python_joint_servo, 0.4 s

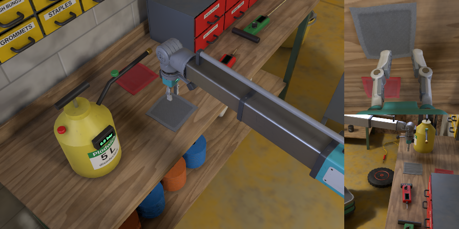R joints -36 211 188 0 -90 -9, 762 512 1046, 0 -1 -100, -70 71 0, 25. Torso joints 742. Camera -71 577 1907, 65 -4 -76, -12 -99 -5
arm.servo_j([-0.625, 0.211, 0.188, -0.005, -1.574, -0.157])
arm.gripper.move(0.025)
torso.move(0.742)

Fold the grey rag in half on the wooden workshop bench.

torso.move(0.696)
